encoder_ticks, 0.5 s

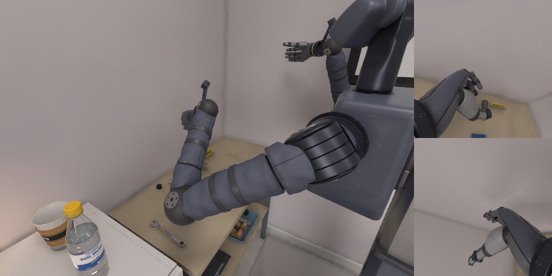R joints 57 61 2 128 37 -96 138, 495 -405 612, 95 30 6, 31 -91 -26, 96, tips 15 -12 123, 21 106 124, 4 106 125, -13 107 122, -28 104 102. L joints 49 34 -37 118 31 -76 108, 606 92 325, 41 -75 -53, -84 -53 10, 17, tips 17 -24 107, 17 -68 108, 6 -43 74, -10 -40 66, -21 -39 60. Torso joints 699. Base. Camera -45 624 603, 68 -62 -39, -67 -74 -1
2691,2740,2072,3506,2475,959,3619,96,15,-12,123,21,106,124,4,106,125,-13,107,122,-28,104,102,2611,2439,1622,3387,2399,1184,3280,17,17,-24,107,17,-68,108,6,-43,74,-10,-40,66,-21,-39,60,699,0,0,2048

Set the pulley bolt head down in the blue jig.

2691,2740,2073,3506,2475,959,3619,96,15,-12,123,21,106,124,4,106,125,-13,107,122,-28,104,102,2747,2435,1471,3164,2498,1108,2916,10,18,-30,106,18,-64,108,6,-43,75,-10,-40,66,-21,-39,60,699,0,0,2048
